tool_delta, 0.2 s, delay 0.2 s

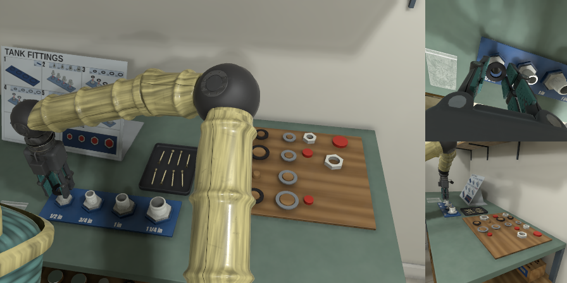R -416 795 704, 0 100 0, 99 0 -15, 37. Base. Camera 869, -1 67 74, 100 1 0

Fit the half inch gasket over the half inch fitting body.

R503499503500500500499 B500500500
